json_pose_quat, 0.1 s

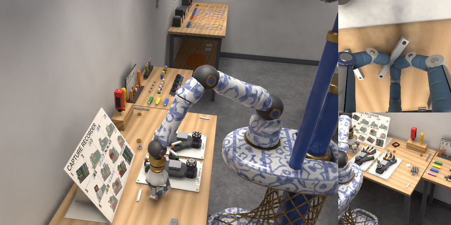R 482 265 14, 0 0 -100, -82 57 0, 5, tips 0 -16 133, 5 5 132, -7 5 131. Base. Camera 289 1164 1013, 14 -83 -54, -98 -18 3
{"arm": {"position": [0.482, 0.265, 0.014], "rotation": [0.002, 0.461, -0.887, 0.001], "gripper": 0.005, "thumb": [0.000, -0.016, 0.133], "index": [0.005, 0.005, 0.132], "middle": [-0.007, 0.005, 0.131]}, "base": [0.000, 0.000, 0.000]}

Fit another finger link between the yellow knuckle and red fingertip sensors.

{"arm": {"position": [0.486, 0.238, 0.045], "rotation": [0.002, 0.430, -0.903, 0.001], "gripper": 0.000, "thumb": [0.000, -0.004, 0.125], "index": [-0.008, -0.004, 0.120], "middle": [0.007, -0.004, 0.120]}}
